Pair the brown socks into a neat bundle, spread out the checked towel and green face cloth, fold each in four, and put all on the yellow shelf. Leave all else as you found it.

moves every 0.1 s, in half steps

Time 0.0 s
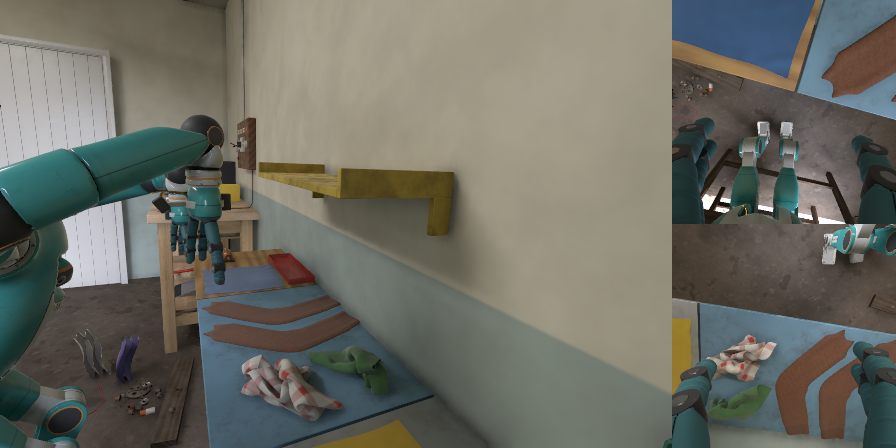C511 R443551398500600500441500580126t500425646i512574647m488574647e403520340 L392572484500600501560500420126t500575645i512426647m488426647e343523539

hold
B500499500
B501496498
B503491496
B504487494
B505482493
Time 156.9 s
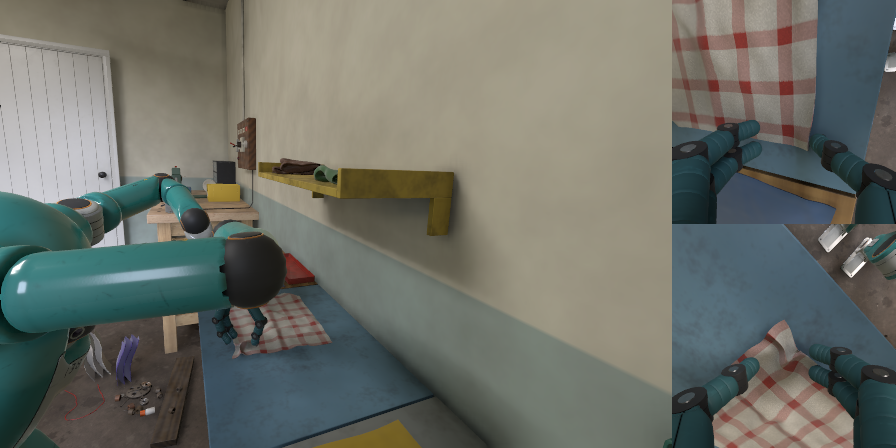C511 R454599418508600503406507535050t500466646i512533647m488533647e476536347 L426599475528595513412531465049t500534645i512468647m488469647e360528521

R522474507498478502500t500497500i500502500e498482498 L525472510495498508500t500502500
R535482512496464502500e498488502 L539482515493498514500
R545494517496452504500 L551494517491498517500
R549500517496448506500 L557500520491498519500
R549502517496446504500 L557500520491498521500
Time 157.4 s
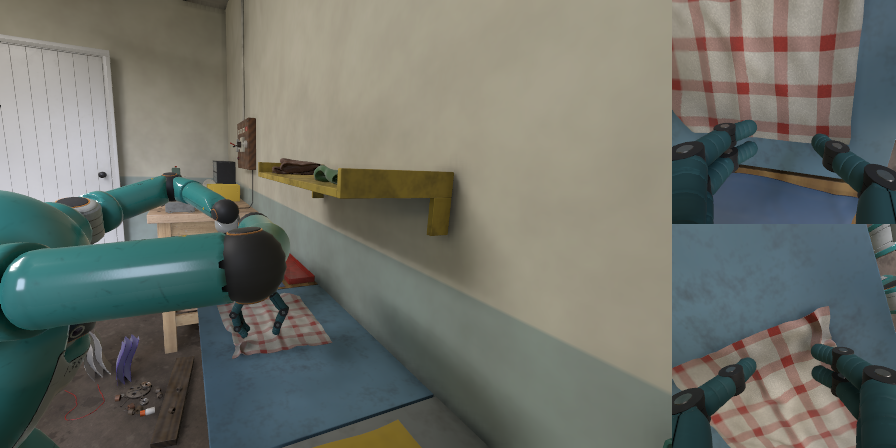C511 R465596421503600502400503497052t500464646i512534647m488534646e476534347 L437596479514599506409515462052t500535645i512466647m488467647e368527519

R549498519496446504500 L555498522491498519500
R547498517496448504500 L553498522491498517500
R537500513496458502500 L541500517493498514500
R525502510498472500500 L529500510495498510500
R512500505500486500500 L514500505
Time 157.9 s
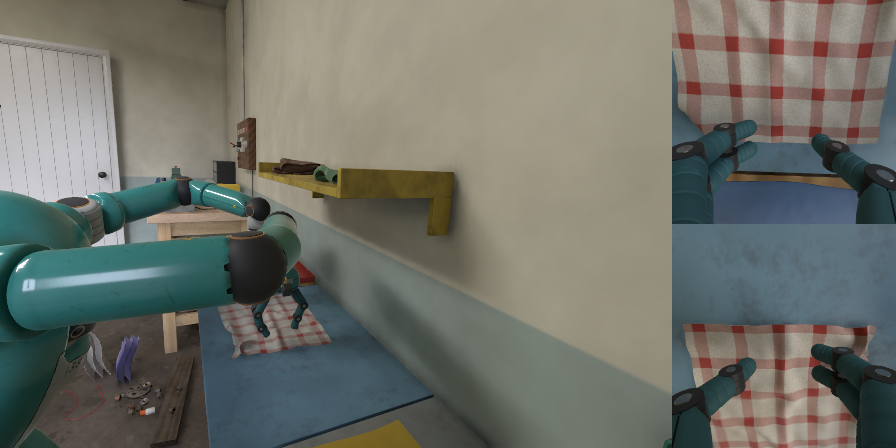C511 R474596425500600500408500461052t500464646i512534647m488534646e476536350 L448596483500600499409500459052t500535645i512466647m488467647e381529515

hold
L500500500
R500500500
R502502500t500504500i500496500m500496500 L500502500t500496500i500504500m500504500
R502512500t500505500i500495500m500495500 L502512500t500495500i500505500
R502522498t500505500 L504524500t500499500i500501500m500501500
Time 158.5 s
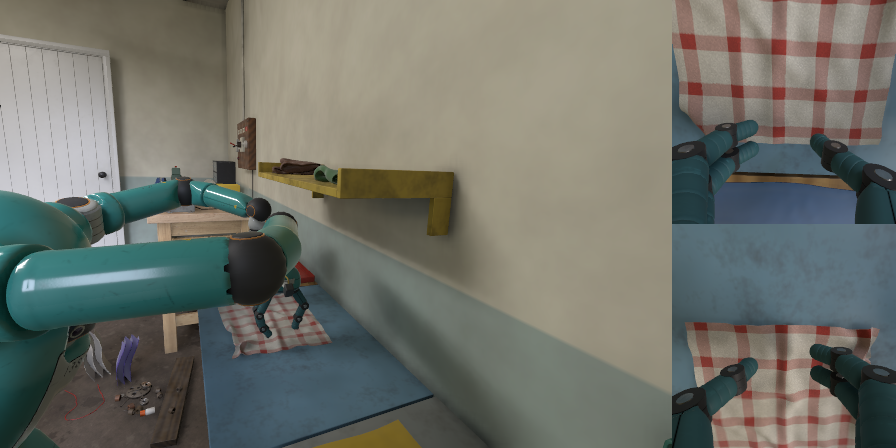C511 R475597425500600500408501460047t500467646i512531647m488532646e476537350 L448597483500600500409500459047t500533645i512468647m488469647e381530515

R502532498t500503499m500498500 L506536502500502500500t500496499i500504499m500504499
R502536498500502500500t500507498i500494498m500495499 L506538502t500499500i500501500m500501500
R502530500t500501500i500499500m500499500 L504530500t500494499i500504499m500505499
R502516500 L502516500t500490498i500507499m500508498
Rt500497501i500502501 L500506500t500500501i500500501m500499500
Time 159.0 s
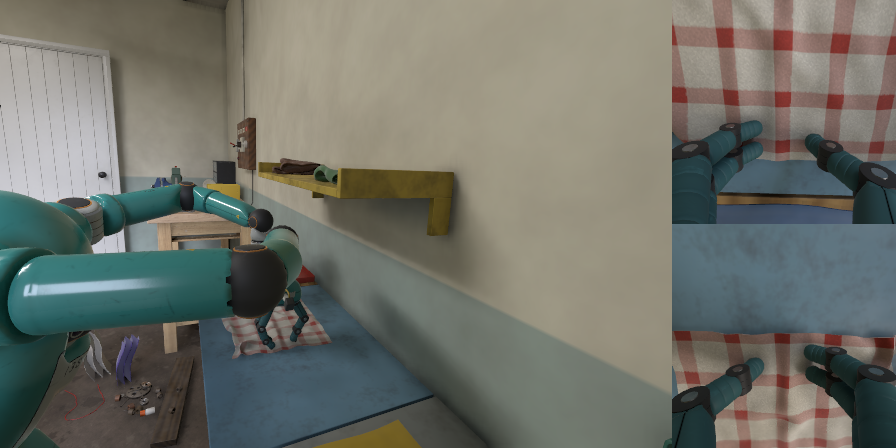C511 R475604425500600500408501461039t500472645i512527646m488528646e476541350 L450604484500600500408500460037t500527645i512473646m488473646e383534515

Ri500502501 Lt500503501i500498501m500497501
Ri500503501m500501501
Lt500505501i500497501m500496501
Ri500504501 Lt500504501i500497501m500496501
Rt500505500i500496500m500496500 Lt500496500i500504500m500504500
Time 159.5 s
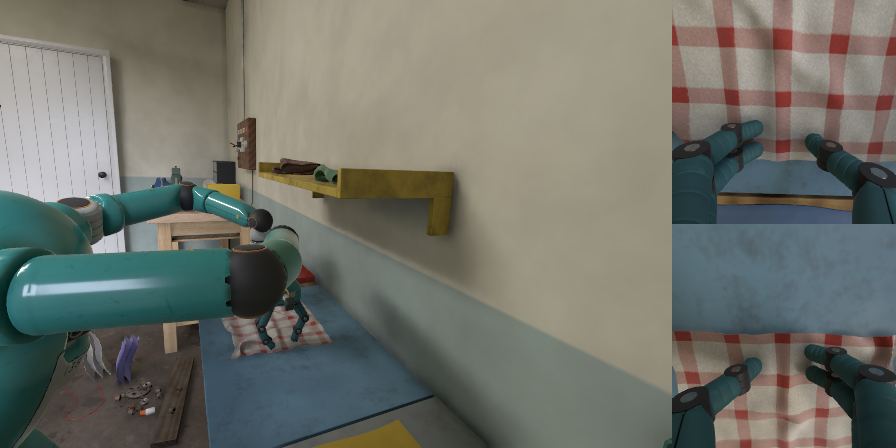C511 R475604425500600501408500461041t500470645i512527646m488528646e476541350 L449604484501600500408500460040t500529645i512472647m488472646e383534515

R500506500m500495500 Li500505500
Rt500505500
Rt500505500i500496500m500496500 Lt500495500i500505500m500504500
Rt500505500i500496500m500496500 L500506500t500496500i500505500m500504500
Rt500505500i500496500m500496500 Lt500496500i500505500m500504500
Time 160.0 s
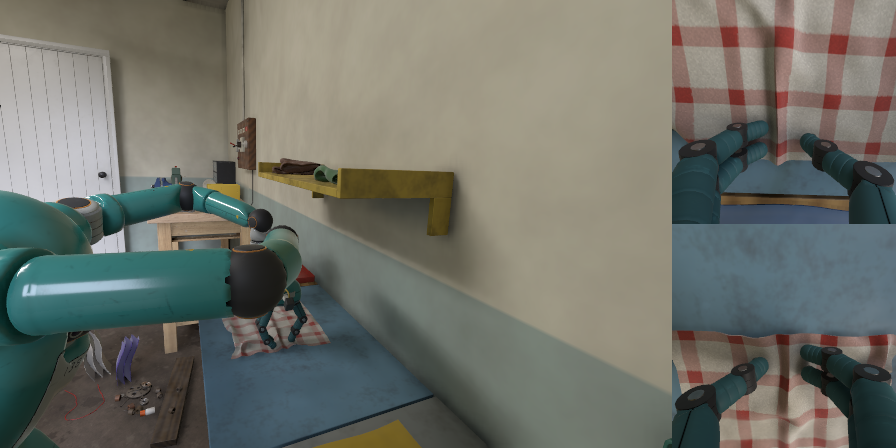C511 R475604425500600500408500461030t500476645i512523646m488524646e476541350 L449604484501600500408500460030t500524645i512477647m488477646e383534515

Rt500505500i500496500m500496500 Lt500496500i500505500m500504500
Rt500505500i500496501m500496501 Lt500496500i500505500m500504500
Rt500505500m500496501 Lt500496500i500505500m500504500
Rt500505500i500496500m500496500 Lt500496500i500505500m500504500
Rt500505500i500495500m500495500 Lt500496500i500505500m500504500
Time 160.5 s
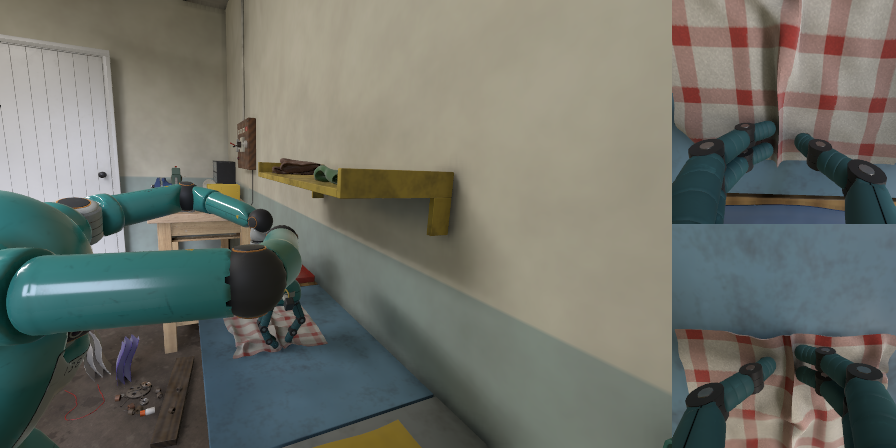C511 R475604425500600501408500461016t500484645i512518646m488518647e476541350 L449604483500600500408500460017t500518645i512485646m488483646e383534515

Rt500505500i500495500m500495500 Lt500496500i500505500m500504500
Rt500505500i500496500 Lt500496500i500505500
Rt500505500i500496500m500496500 Lt500496500i500505500m500504500
Rt500505500i500496500m500496500 Lt500496500i500505500
Rt500505500i500496500m500496500 Lt500496500i500505500m500504500
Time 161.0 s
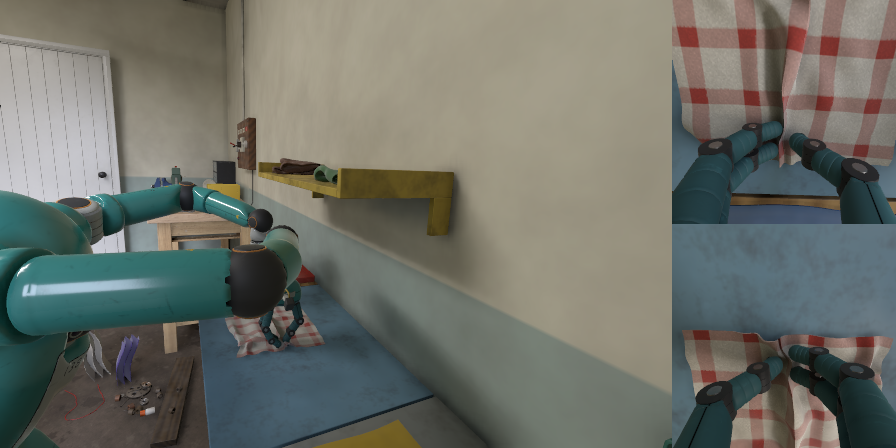C511 R475604425501600501408501461005t500490646i512512646m488513646e476541350 L450604483500600500408500460007t500513645i512491647m488488646e383534515

Rt500505500i500496500m500495500 Lt500496500i500505500m500504500
Rt500505500i500496500m500495500 Lt500496501i500505500
Rt500503500i500495500m500495500 Lt500496501i500506500m500504501
Rt500500499m500494500 Lt500496500i500505500m500504501
Ri500494499m500494499 Li500505500m500504501
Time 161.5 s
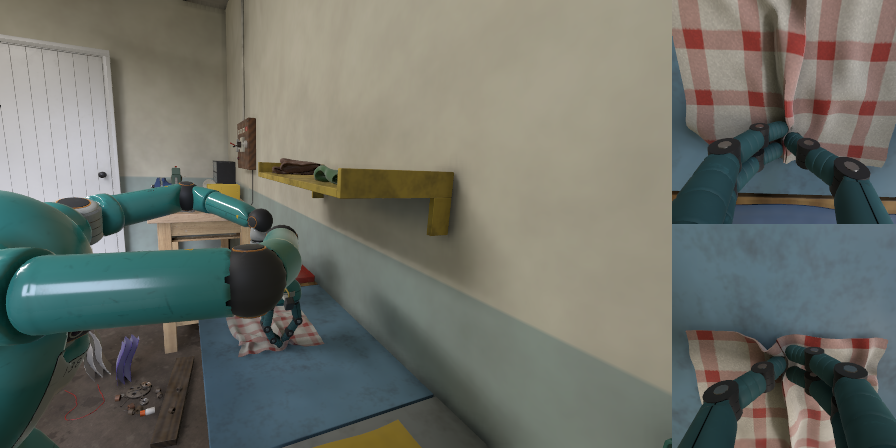C511 R475604425501600501408501461000t500493647i512509647m488509647e476541350 L449604483500600500408500460000t500509646i512496647m488492647e383533515

Rt500501499i500493499m500493499 L500508502t500500499m500506499
Rm500499499 Li500503499m500506499
Rt500502499i500496499 Lt500495498i500505498m500503499
Rt500508497i500495498m500494498 Lt500489496i500508496m500505497
Rt500512494i500492496m500490496 Lt500484493i500511494m500509495
Rt500516493i500489495m500487495 Li500512494
hold
hold
hold
Rt500514493
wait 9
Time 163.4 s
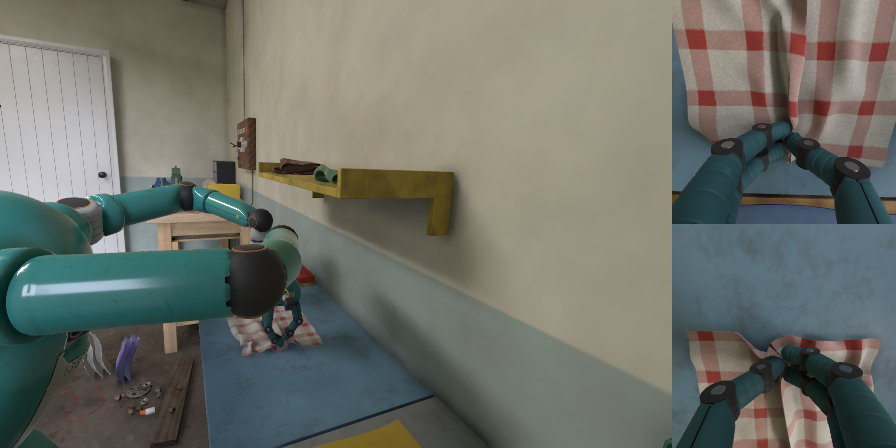C511 R475604425501600501408501461000t500492646i512506647m488506647e476541350 L449604483500600500408500460000t500509646i512498647m488496646e383534515

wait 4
R500504498 L500502502
R500496498e500488502 L500494502
R500482500e500490500 L500480502e498484498
R500466500e500482500 L500466500
R500464498e498476500 L500462500
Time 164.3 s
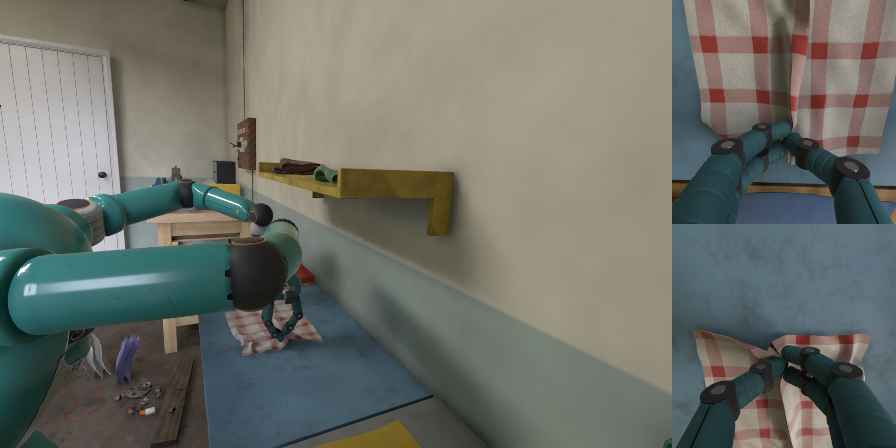C511 R475599424500600500408501461000t500492646i512506647m488505647e476538350 L449600484500600500408500460000t500508645i512498647m488496646e382531515

R500472500 L498470500
R502482502 L502480500
L500498500500500502500
hold
hold
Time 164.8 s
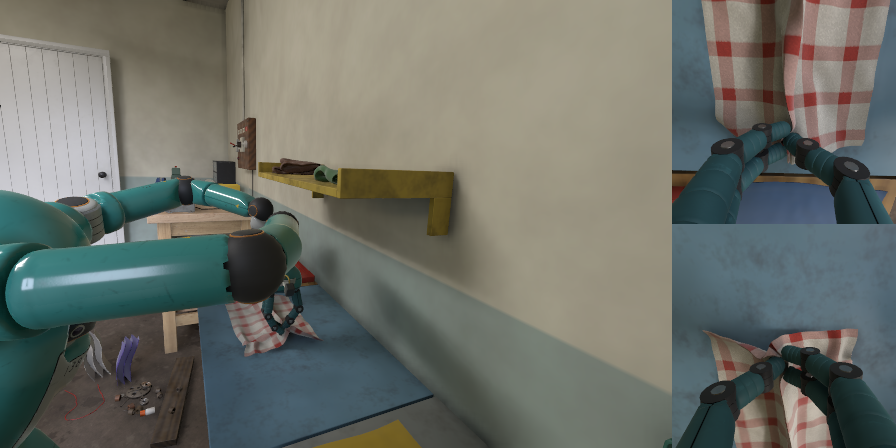C511 R475596425500600500408500461000t500492646i512506647m488505647e476536350 L449596484500600500408500460000t500508645i512498647m488496646e382529514

R498488500503500492500 L498488500505500492500
R498472498507500482500 L498472498509500483500
R496452498514500469500 L496452498514500469500
R494440498519500461500 L494440498517500461500
R494434498519500457500 L494432500519500457500
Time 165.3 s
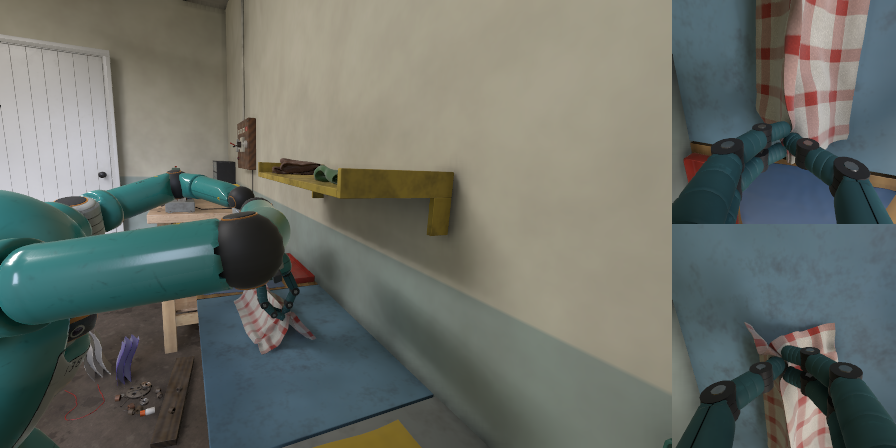C511 R475585424525596511411527462000t500492646i512505647m488505647e475529346 L449585483524596511412527462000t500508645i512498647m488496646e374524517

R496436500519500459500 L496436500519500457500
R496450500514500467500 L498450498514500465500
R498466500510500477500 L498466500510500477500
R500484500505500488500 L500482500
hold
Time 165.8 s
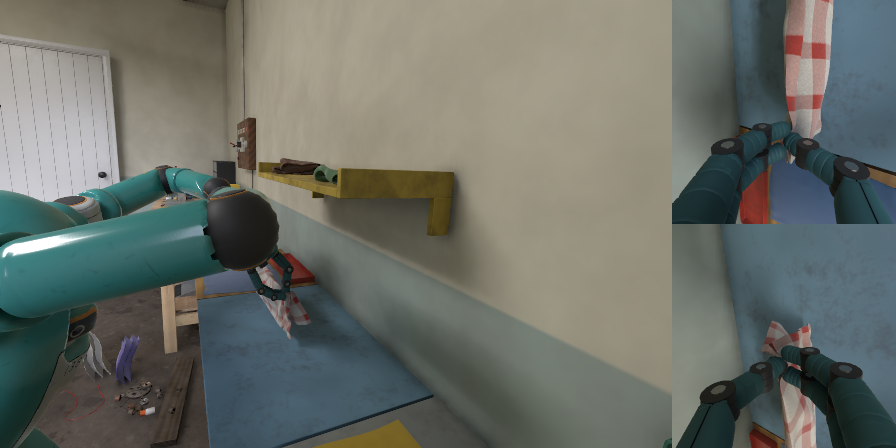C511 R475575424546586520420550466000t500492646i512505647m488505647e474522343 L449575483545587520420550466000t500508645i512498647m488496646e365521519

L500502500500500500500
R500500500
hold
L500500500
hold
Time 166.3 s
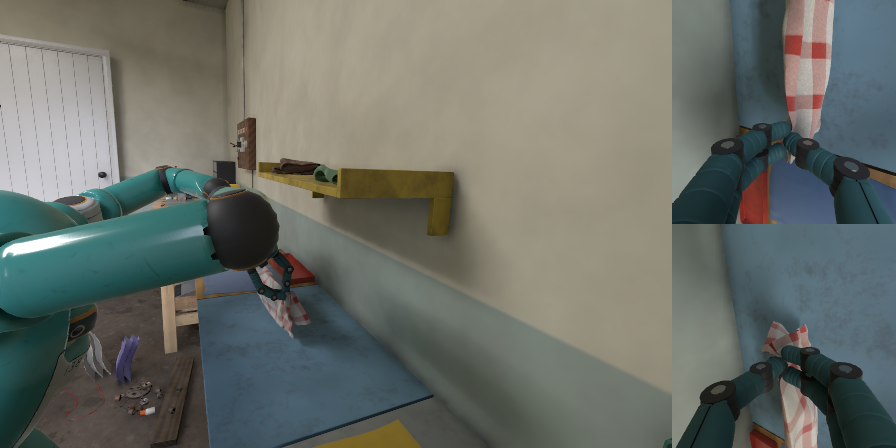C511 R475575424546587520420550466000t500492646i512505647m488505647e474522343 L449575483545587520420550466000t500508645i512498647m488496646e365521519

hold
hold
hold
hold
hold
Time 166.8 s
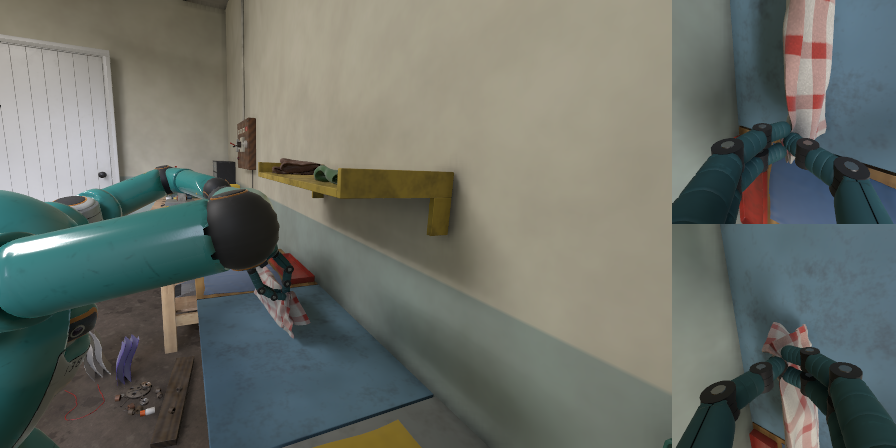C511 R475575424546587520420550466000t500492646i512505647m488505647e474522343 L449575483545587520420550466000t500508645i512498647m488496646e365521519

hold
hold
hold
hold
hold
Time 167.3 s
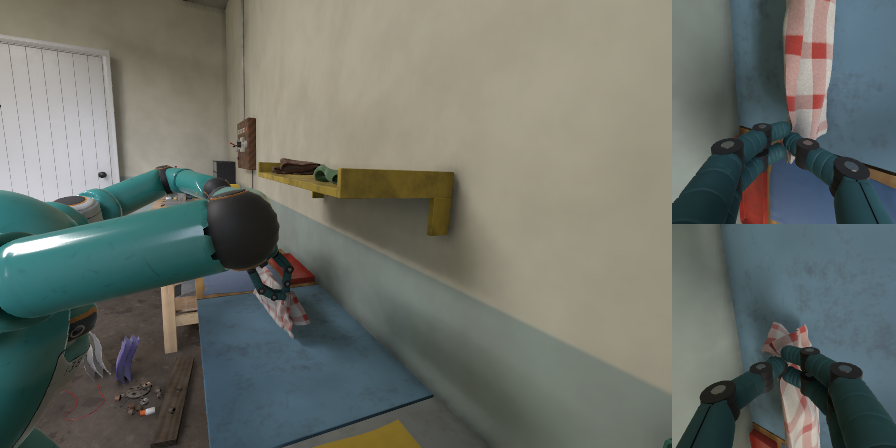C511 R475575424546587520420550466000t500492646i512505647m488505647e474522343 L449575483545587520420550466000t500508645i512498647m488496646e365521519

hold
hold
hold
hold
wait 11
R488510495 L488508495498500504500
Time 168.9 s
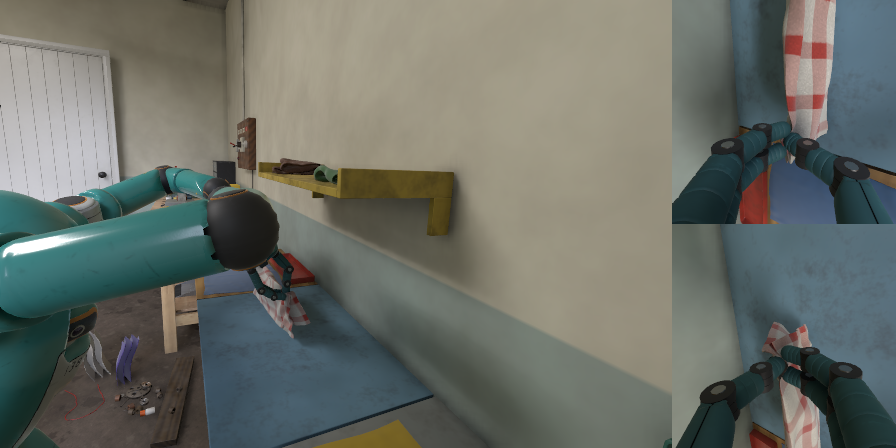C511 R475575424546587520420550466000t500492646i512505647m488505647e474522343 L449575483545587520420549465000t500508645i512498647m488496646e365521519

R475520488498500504500 L475520490497500510500
R457534481498500506500e502506498 L459534483495500514500
R445546476498500506500e502510504 L447546476495500516500
R442556474498500504500 L439556476495500514500
R442560474 L441560476495500510500e486510505
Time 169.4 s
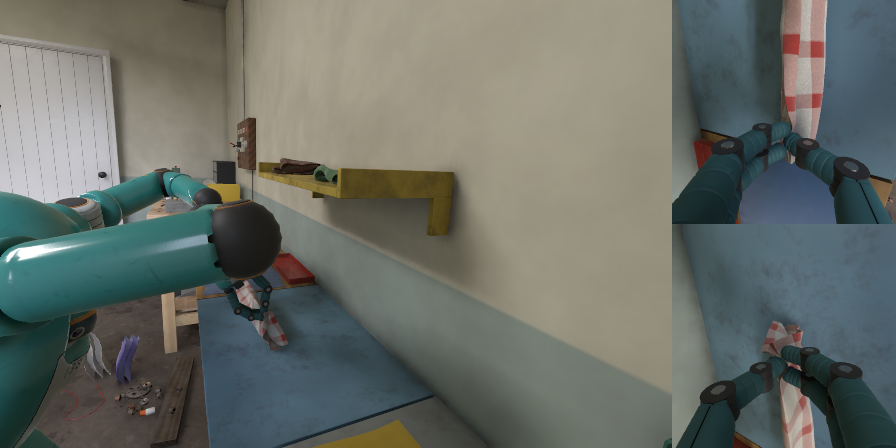C511 R462587419543589519419546465000t500492646i512505647m488505647e475525344 L436587478535592516415538464000t500508645i512498647m488496646e363524520

R445566476500500502500 L445566476495500510500e492508503
R451566479 L451566479495500512500e500516504
R455562481 L459562481495500512500e504520504
R463552483 L465554484495500512500
R475536488 L475538488497500510500
